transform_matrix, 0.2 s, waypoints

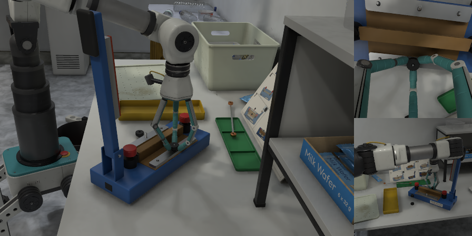R 244 -725 775, 0 0 -100, 100 0 0, 20, tips 0 -16 199, 14 8 200, -13 8 199. Base. Camera -184 -1440 1282, 46 76 -45, 87 -50 4
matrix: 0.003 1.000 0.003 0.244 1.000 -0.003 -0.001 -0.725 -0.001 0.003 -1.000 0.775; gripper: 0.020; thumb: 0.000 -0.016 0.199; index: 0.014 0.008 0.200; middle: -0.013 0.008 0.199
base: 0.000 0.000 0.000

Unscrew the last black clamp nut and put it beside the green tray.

matrix: -0.526 0.851 0.006 0.245 0.851 0.526 -0.005 -0.725 -0.007 0.003 -1.000 0.775; gripper: 0.005; thumb: 0.000 -0.007 0.196; index: 0.002 0.000 0.194; middle: -0.001 0.002 0.194
